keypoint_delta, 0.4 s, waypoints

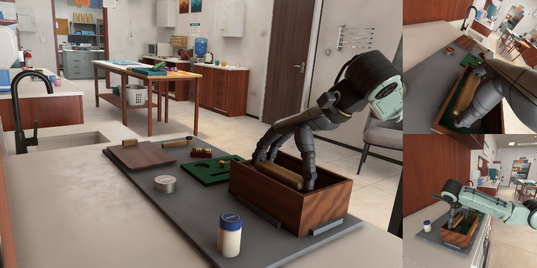R 187 268 635, -15 98 -10, -55 0 84, 115, tips 19 -14 146, 28 133 145, 5 132 147, -16 127 145. Base. Camera 371, 1 28 96, 100 -4 0

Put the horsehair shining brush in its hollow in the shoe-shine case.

R494524495510502511515502503t499524503i499476506m500485502r500501500 B500500500
